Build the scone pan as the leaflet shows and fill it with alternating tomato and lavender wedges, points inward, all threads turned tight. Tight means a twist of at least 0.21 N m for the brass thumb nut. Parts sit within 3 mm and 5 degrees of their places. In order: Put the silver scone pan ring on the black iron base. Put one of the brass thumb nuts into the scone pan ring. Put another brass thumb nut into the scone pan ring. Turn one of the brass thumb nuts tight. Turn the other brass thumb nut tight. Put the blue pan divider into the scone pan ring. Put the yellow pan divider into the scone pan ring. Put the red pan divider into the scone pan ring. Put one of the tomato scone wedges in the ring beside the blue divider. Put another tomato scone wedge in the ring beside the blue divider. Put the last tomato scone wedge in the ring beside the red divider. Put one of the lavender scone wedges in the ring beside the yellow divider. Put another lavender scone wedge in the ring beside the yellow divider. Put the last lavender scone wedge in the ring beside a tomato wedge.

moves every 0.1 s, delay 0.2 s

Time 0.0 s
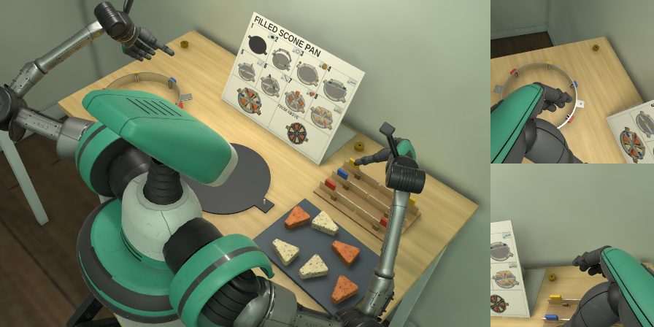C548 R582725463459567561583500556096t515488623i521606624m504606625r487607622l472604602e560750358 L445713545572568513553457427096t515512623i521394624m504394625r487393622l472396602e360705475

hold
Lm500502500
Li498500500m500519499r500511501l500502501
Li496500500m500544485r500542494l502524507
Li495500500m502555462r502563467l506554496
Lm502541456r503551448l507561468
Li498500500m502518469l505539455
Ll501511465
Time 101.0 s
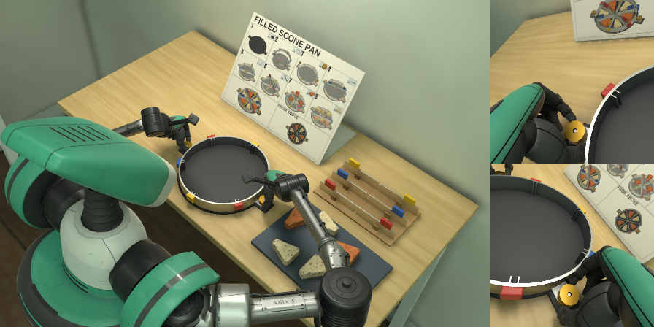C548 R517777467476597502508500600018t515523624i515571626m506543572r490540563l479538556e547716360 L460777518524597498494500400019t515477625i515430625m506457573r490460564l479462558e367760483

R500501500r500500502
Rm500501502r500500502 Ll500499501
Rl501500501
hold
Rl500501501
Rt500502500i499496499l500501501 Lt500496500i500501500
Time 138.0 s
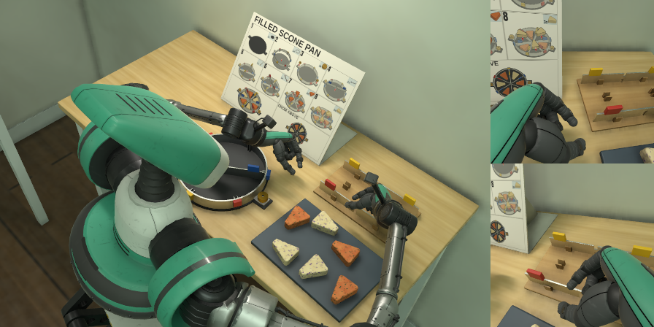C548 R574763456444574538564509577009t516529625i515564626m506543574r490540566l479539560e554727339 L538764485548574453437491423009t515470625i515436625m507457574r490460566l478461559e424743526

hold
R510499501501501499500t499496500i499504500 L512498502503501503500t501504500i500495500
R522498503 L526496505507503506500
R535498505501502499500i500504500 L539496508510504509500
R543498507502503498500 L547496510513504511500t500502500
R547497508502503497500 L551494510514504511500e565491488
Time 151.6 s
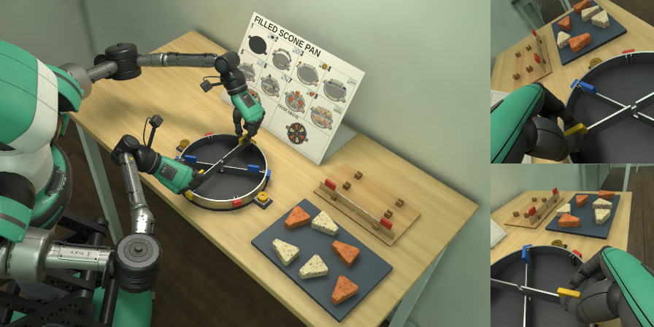C548 R472765478544573552575502434000t516538624i517556625m507545563r490543556l478542551e448729387 L503765512489599488424499566000t515462624i516444625m507454563r490457556l478458551e414735560

R501506500 L499506499
R501505501e500499501 L500505499
R500505501 L500505499
R500505501 L499506499
R500506500 L499506499
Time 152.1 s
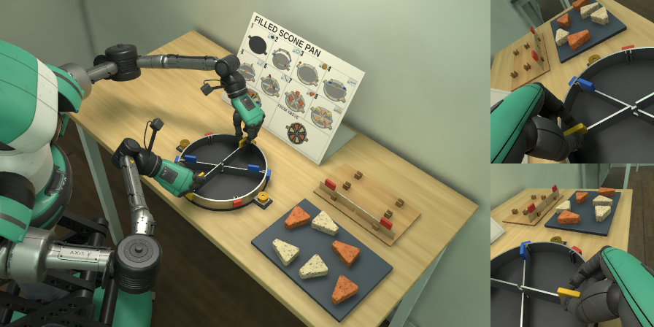C548 R472767478544573552575502434000t516538624i517556626m507545563r490543556l478542551e448730387 L503767512489599488425499566000t515462624i516444625m507454563r490457556l478458551e413735560

R500506500 L500505499
R501506501 L500505499
R501505501 L499505499
R500504501t504514495 L499505499
R500503500
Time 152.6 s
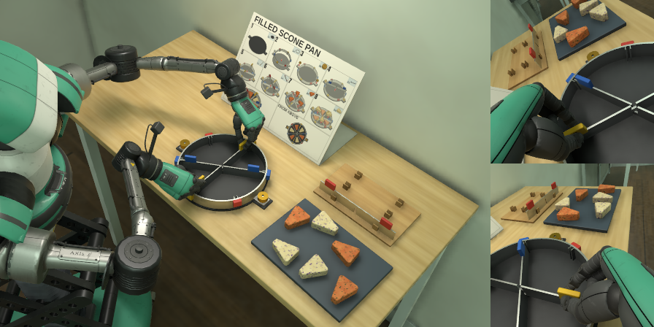C548 R472771478544573552575502434000t516538624i517556626m507545563r490543556l478542551e448731387 L503770512489599488424499565000t515462624i516444625m507454563r490457556l478458551e413736560

L500501499
L499501499
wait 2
R500502501500500499500t502510497i501489496 L500501499501500500500t503490496i502510496
R500502501501500499500t501504499i500496499e499507499 L499501498502500499500t501497499i501503499
R500501501500500500500t500499500i500501500e498510499 L499500499501500500500t500501500i500499500
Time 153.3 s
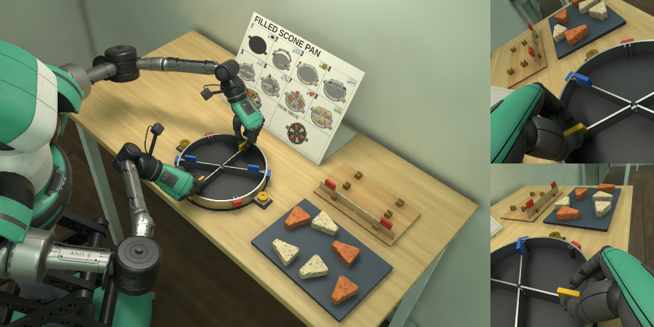C548 R472771477544573552575502434000t517538624i517556625m507545563r490543556l478542551e447732387 L503771512489599488424499565000t515462624i516444625m507454563r490457556l478458551e413737560

R500500501499500502500t500499500i500501500e498509500 L500499499499500501500t500501500i500499500
R501494501t500498500i500501500 L500493500499500501500t500502500i499498500
R500488500499500500500t500498500i500502500 L500487500t500502500i499498500
R500481500t500494500i500505500m500500502r500499501l500499501 L500480500t500506500i499494500m500500502r500501501l500501501
R500479500i499506500m500499505r501497503 L500479500m500499504r500500503l500500503
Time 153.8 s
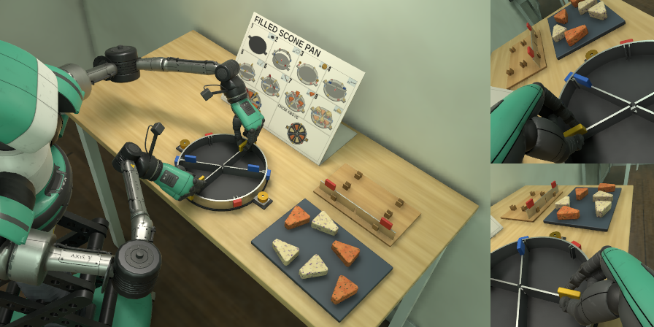C548 R472770478544573552575502434001t516536625i517558626m507545563r490543556l478542551e447734387 L503770512488599489425499566001t514465624i516442625m507454563r490457556l478458551e413736560

R500485499t499495500i498504500m500499504r500498506l500499504 L500486500m500501505r500501504l500501504
Rm500499507 Lm499502507r501503504l501503504
Rr500500503l501499506 Lr500502505l501502505
Rm500500505r500500502 Lt501500500r500500503l501501503
Rr500500502l501499504 Lm500500502r500499503
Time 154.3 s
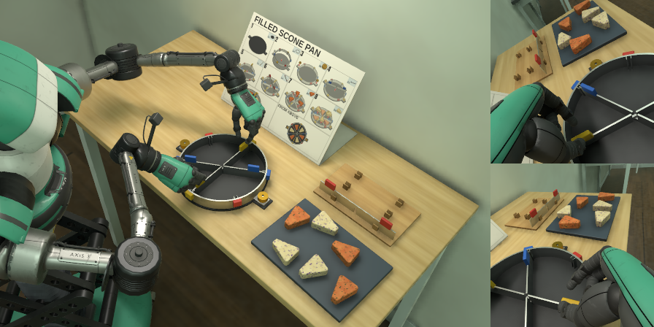C548 R472763478544573552575501434009t516530625i515564626m507543568r490540561l478540554e447732387 L503763512489599489425499566009t514470624i515436625m507456569r490458560l478460555e414735560

Rm499500502r500500502 Lm500500502r500500502l500500502
R500500501r500500502 Lm500500502
Rm500500501r500500502 Lm500500502
Rr500500502 Lr500501501
Ll501500500
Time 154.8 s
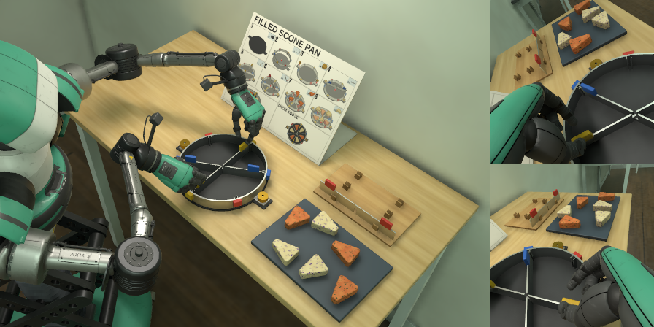C548 R472763478544573552575501434009t515530625i515564626m506543574r490540565l479539559e447732387 L503763512489599489425499566009t515470624i515436625m506457573r490459565l478461560e414735560

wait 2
B501498503
B503492510
B507484521
B511476533
L501499497 B515469544
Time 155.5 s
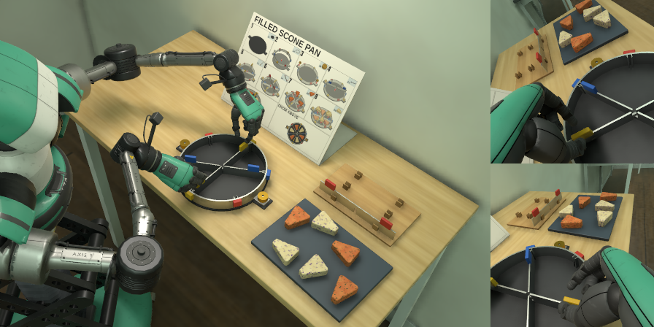C548 R472763479543574552576501436009t515530625i515564626m507543574r490540566l479539559e449732387 L502763513489599488423499564009t515470624i515436625m506457574r490460566l479461560e413735559

B518462553
B521456561
B524452568
B526448573
B527445577
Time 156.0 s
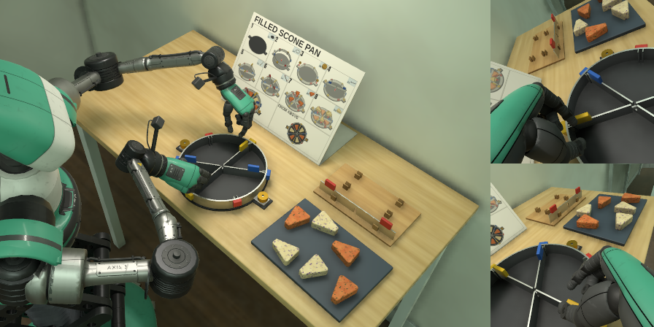C548 R474763479531573561589501454009t515530625i515564626m507543574r490540566l479539559e472732385 L496763520492599486411499546009t515470624i515436625m506457574r490460566l479461560e398735545

B528444579
R500500500 B529445578
B528446576
B526448573
B523452567
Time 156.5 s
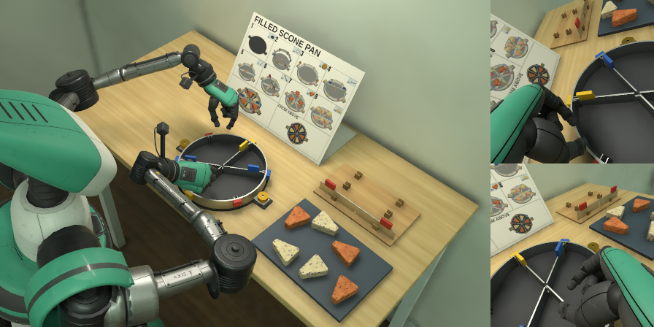C548 R476763481514573567598501478009t515530625i515564626m507543574r490540566l479539559e496732389 L487762525495599485402499521009t515470624i515436625m506457574r490460566l479461560e387735527

B521457560
B518463552
B514469543
B510477532
B507485520
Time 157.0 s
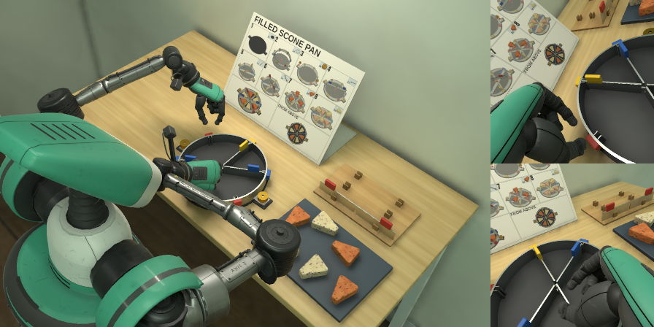C548 R478763483498573568600502501009t515530625i515564626m507543574r490540566l479539559e519732399 L478763529499599484400499498009t515470624i515436625m506457574r490460566l479461560e380735506

B503493509
hold
hold
hold
hold
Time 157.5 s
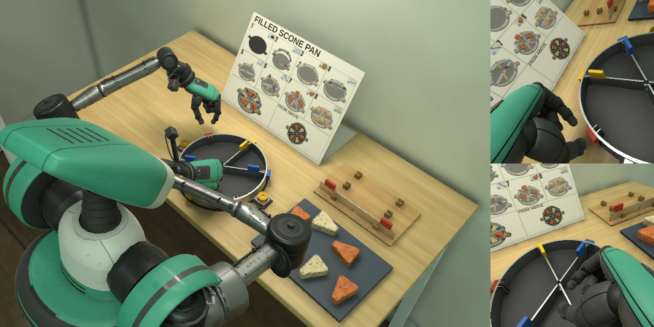C548 R478763484495574568600501507009t515530625i515564626m507543574r490540566l479539559e525732402 L475763529500599484400499493009t515470624i515436625m506457574r490460566l479461560e379735500

R514499502500496500500t500499500i500501500 L509499495499498500500t500503500i500498500
R527499504500491500500t500496500i500504500 L517499490497496500500t500505500i500496500
R541499504500487500500 L525499484495494499500t500504500
R550499504500485500500e532489454 L530499481494493499500
R554498502500485500500e529488450 L534499479494492499500
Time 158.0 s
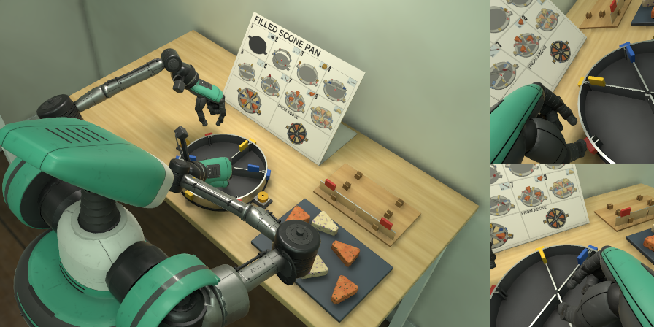C548 R485763485489574567599501515012t515527625i515566626m507543574r490540566l479539559e529732397 L480763526501598481401499489013t515473624i515434625m506457574r490460566l479461560e382735501

R555498499500485500500e524490449 L536499479494491499500
R556498496500486500500e518492451 L536499478494491498500
R556498493500487500500e513491454 L536499478494491497500
R555498490500488500500e509490458 L537499478493491497500
R554499488500489500500e506491463 L536499478493491498500
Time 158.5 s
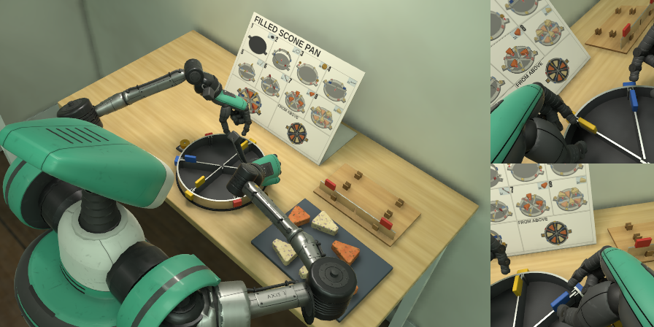C548 R517762485471574560590501543015t515526625i515568626m507543574r490540566l479539559e544725367 L502762514508595469404499472015t515474624i515432625m506456575r490460566l479461560e396739501

R554499485500491500500e504491467 L536498477494491497500
R553498482500492500500e502490471 L536499477494491497500
R551498480500492500500e501491474 L536499478494491497500
R551498479501493500500e500493479 L536499478494491496500
R550499476501494500500e499496481 L536500477494491496500
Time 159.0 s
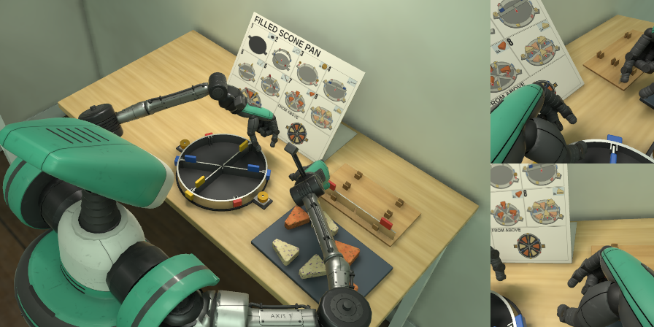C548 R545762476460574554581501558015t515526625i515568626m507543574r490540566l479539559e546720350 L522761501518589459410499457015t515474624i515432625m506456575r490460566l479461560e410741499

R548498474500494500500 L536498477494491496500
R546499473500494499500 L535499477495491496500
R545500471500495499500 L535500477495491496500
R544499470500496500500 L536499477495490495500
R543498468500496500500 L536499477495490495500
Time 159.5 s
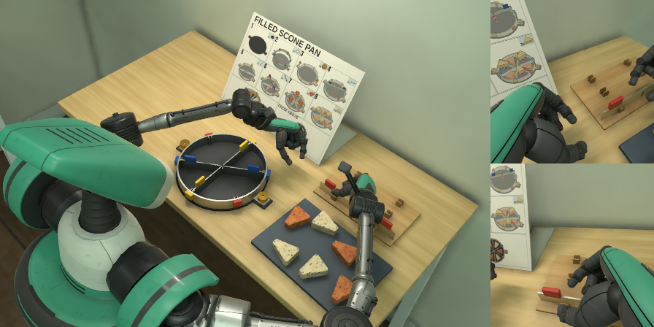C548 R569761464456574551575500566015t515526625i515568626m507543574r490540566l479539559e546720343 L540761490530584454417499444015t515474624i515432625m506456575r490460566l479461560e421743494

R541499467500496500500 L533500478495492495500e524500485
R539499468 L530500480496492496500
R532499473500498499500 L525499484497493496500
R523500480 L518500488497495497500
R512499490500499500500 L509501494
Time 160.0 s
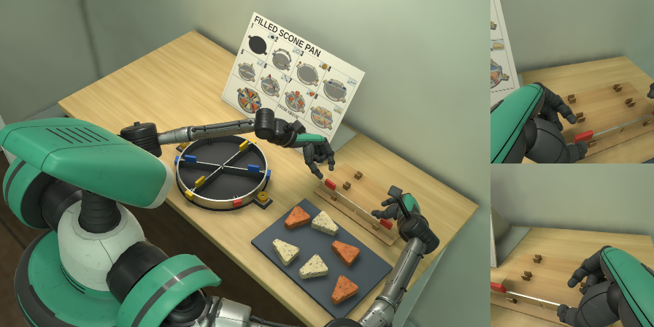C548 R592761447453574548572500570015t515526625i515568626m507543574r490540566l479539559e545724340 L559761478544576453427500432015t515474624i515432625m506456575r490460566l479461560e435744486

L503500499
R500500500
hold
hold
hold
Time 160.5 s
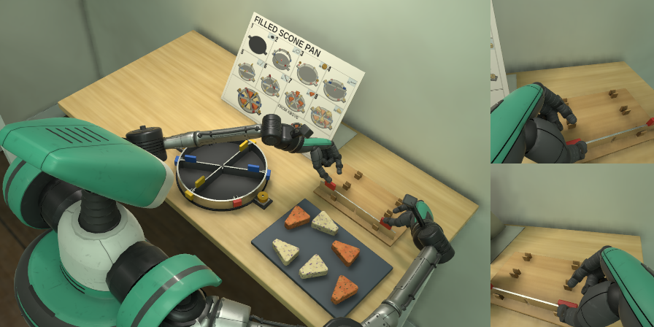C548 R596761443452574547571500571015t515526625i515568626m507543574r490540566l479539559e545725340 L563761476547574452429500429015t515474624i515432625m506456575r490460566l479461560e439744483

R499499501
L499500501
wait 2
R500500500
hold
R499503501t500507500i500493500 L499502500t500495500i500505500
R498508501 L499506500500499500500
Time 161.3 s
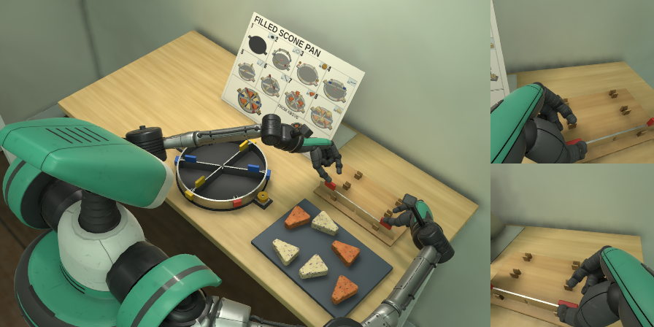C548 R596761443452574547571500571015t515526625i515568626m507543574r490540566l479539559e545725341 L563761476547574452429500429015t515474624i515432625m506456575r490460566l479461560e439744483

R497511501t500506500i501493500 L499511500t500495500i500505500
R497511501t500505500i501493500e501501501 L499514499t500496500i500505500
R498511501t500505500i501493500e500499500 L498515500t500496500i500505500
R499509500t500505500i501493500e500502501 L499514500t500496500i501505500
R500508500t500505500i501493499 L499512500t500496500i501506500
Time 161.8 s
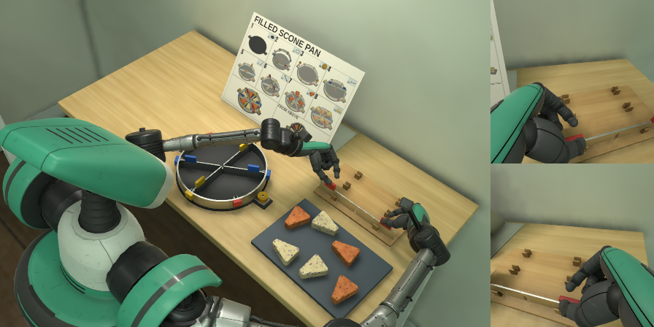C548 R595765443452574547570500571003t515533625i516560626m507543574r490540566l479539559e545726341 L562765476547575453430500429007t515469624i515438626m506457574r490460566l479461560e438746482

R500509500t500503499 L499509500t500496500i501506500
R499508500t500509497i501490496m500500498r500500498l500500499 L500506500t500496500i501506500
Rt501515494i502486494m500500497r500500497l501500497 Lt500498499i500504499
Rt501516494i503485494m500500497 L500501500t500492497i501508496m500500498r500500498l500500499
Rm500500497r500500497l501501497 Lt501487495i502513494m500500497r500500497l500500497
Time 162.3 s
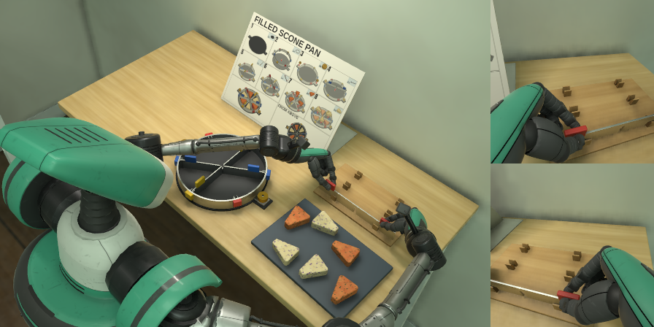C548 R595770444452574548571500571000t516536625i516554626m507543573r490540565l479539559e544727341 L562771476547574453430500429000t515465625i516445627m506457574r490460566l479461560e437749482

Ri502486494m500500497r500500497 Lt501485495i502514494m500500497l501500497
R500501500m500500497l500500498 Lt501485495i503514494m500500497r500500497
Rt499514495i500485494m500500497r500500497l500500498 Lm500500497r500500497l501499497
Li503515494m500500497
Rm500500497r500501497l500501498 Lm500500497r500500497l500500498
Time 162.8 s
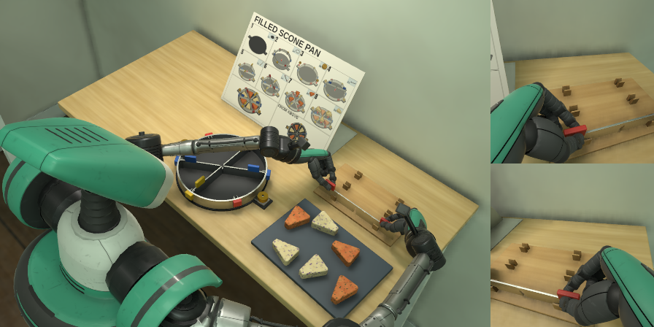C548 R595770444452574548571500571000t516537624i517554626m507543568r490540561l479540555e544728341 L562771476547575453430500429000t516463624i517445626m506456571r490460562l479461557e437749482

Lm500500497r500499497l500500498
Rt501514495m500500497r500501498l500501498
R500499499 L500497500m500500497r500499498l500499498
R500496499 L500494500
R500489499m500501499r499501499l500501499 L500488500
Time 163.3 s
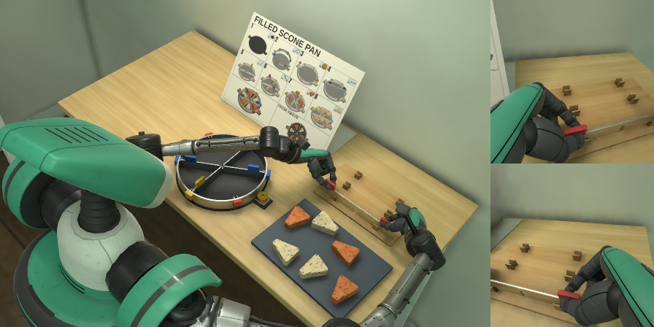C548 R595770444452574548571500571000t516536624i516554626m507544564r490541557l479541552e544728341 L562771476547575453430499429000t516463624i518445626m506456566r490459558l479460553e437749482

R500481500 L500481500m500499498r499499499l500499499
R499474500 L498475501
R497471501t501515495r500502499 L496472502
R490473503500501500500 L491473505500501500500r500499499e495490511
R480479505499503500500e499488486 L483478509500503500500e487493515
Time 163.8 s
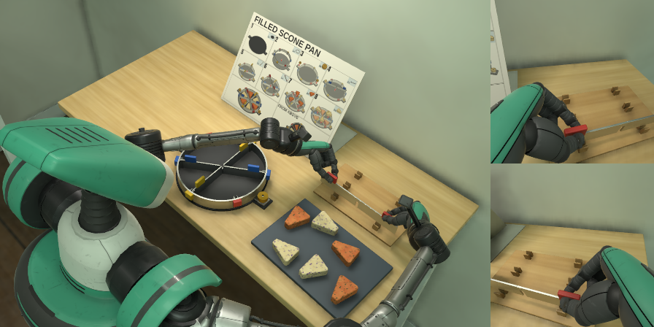C548 R594759444452574548571500571000t516536624i516554626m507544563r490542556l478542551e545724340 L562761477547575453430500429000t516463624i518445626m506455563r490458557l478458551e438745483

R467487508499504500500e497488482 L473487514500505500500e477499517
R457492512500505500500e495490480 L464493519500506500500
R451497514500506500500 L458498522500507500500
R448499514500507500500 L457500522500507500500
R448500514501507501500 L457500522499507500500
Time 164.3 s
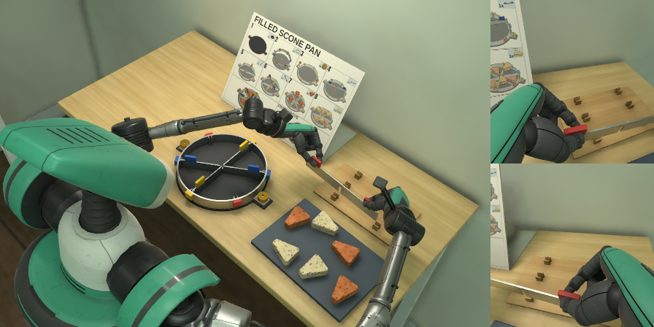C548 R579753448456575550576500566000t515536624i516554626m507545563r490543556l478542551e544719333 L549754483544575450425500434000t516463624i518445626m506455563r490458556l478458551e429744490

R448500514501507501500 L457500522499508500500
R448500515500507500500 L458500522500508500500
R448499515500506500500 L458501522500508500500
R448499515500506501500 L458501522500508500500
R448500516500507501500e506500522 L458501522500508500500e466496504
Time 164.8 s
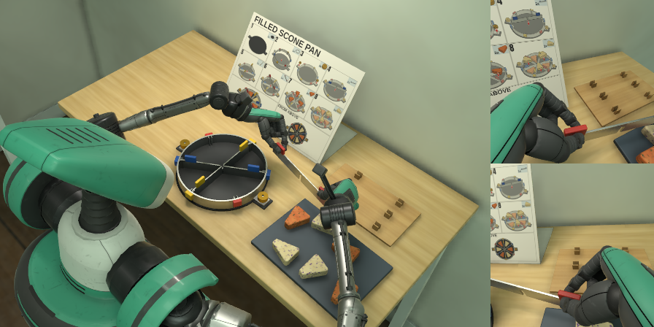C548 R551753456463574556583500555000t515536624i516554626m507545563r490543556l478542551e543718329 L525754495538575445417500444000t516463624i518445626m506455563r490458556l478458551e408746497

R448500516500507500500e507500528 L458500522499507501500
R448499516500507500500e506502537 L457500521499507501500t502487495r500499500
R448500516500507500500e505504543 L458501521500508500500
R448500516500506500500e502504549 L458500521500508500500
R449501515500506501500e498505553 L459501520499507500500
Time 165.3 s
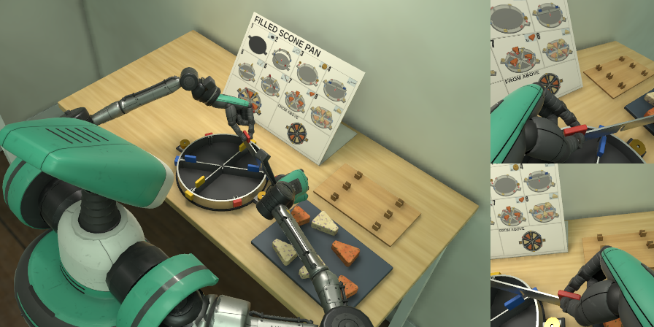C548 R520753466471574561590500543000t515536624i516554626m507545563r490543556l478542551e546719347 L500754507529575441410500456000t516463624i518445626m506455563r490457556l478458551e388744499

R452502515500506500500e495504554 L462502519499507500500
R460505512500505500500e492505547 L469506515500506500500
R471509509500504500500e492506535 L478509511500504500500
R483512505 L487511506500503501500
R493512502 L494512502
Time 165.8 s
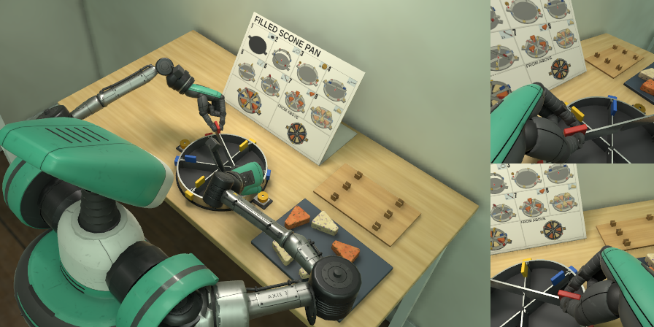C548 R497756473477574564594500533000t515536624i516554626m507545563r490543556l478542551e543722372 L482757516523575438406500466000t517463624i518445626m506455563r490457556l478458551e377742497

R498509500 L499510500
hold
hold
hold
hold
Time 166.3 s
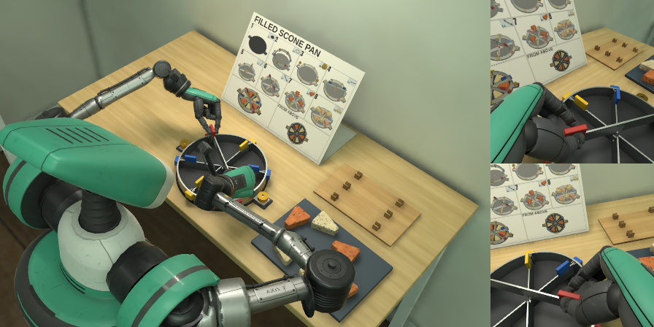C548 R495760473478574564594500533000t515536624i516554626m507545563r490543556l478542551e543724375 L480761517521575437406500467000t517463624i518445626m506455563r490457556l478458551e377743497

hold
L500499499
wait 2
L500500499
hold
R500500500
R500501500499501500500 L500501499499500500500
R500502500 L500503499
R499502501499500501500 L499504500499500500500
R499503501 L499505500499500500500
R499504500499500500500 L500505499
